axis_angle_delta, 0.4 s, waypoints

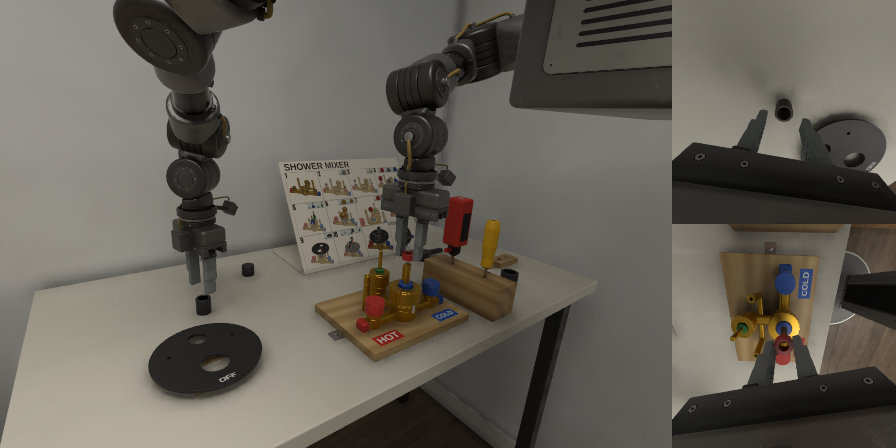R 364 36 152, 0 0 -100, -96 -27 0, 25. L 595 355 65, 0 0 -100, -96 -27 0, 46. Base. Camera -74 506 386, 79 -54 -29, -56 -83 4

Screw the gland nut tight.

right position: 0.0 0.0 -1.1; rotation: 0.83 -0.52 -0.19 0.1; gripper: 2.0
left position: 0.0 0.0 0.0
base: 0.0 0.0 0.0
